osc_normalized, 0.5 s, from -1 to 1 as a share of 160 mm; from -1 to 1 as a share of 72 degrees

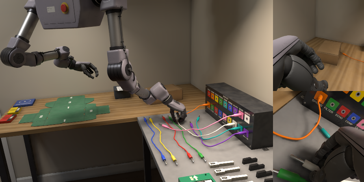R 330 -397 16, 8 4 -100, 54 -84 2, 14, tips 13 29 125, 21 57 126, 5 59 126, -11 40 66, -27 37 59. L 258 131 252, 11 -66 -75, -97 8 -21, 22, tips 15 -28 124, 22 -65 125, 5 -66 125, -11 -40 66, -27 -38 59. Base. Camera -892 -890 596, 81 51 -29, 51 -86 -6

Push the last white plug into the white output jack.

[0.000, 0.000, 0.000, 0.000, 0.000, 0.000, 1.00, 0.011, 0.089, -0.036, -0.004, -0.056, -0.020, 0.000, -0.048, -0.025, 0.000, 0.000, -0.006, -0.001, 0.001, -0.010, 0.000, 0.000, 0.000, 0.000, 0.000, 0.000, 0.53, 0.000, 0.000, 0.000, 0.000, 0.000, 0.000, 0.000, 0.000, 0.000, 0.000, 0.000, 0.000, 0.000, 0.000, 0.000, 0.000, 0.000, 0.000]
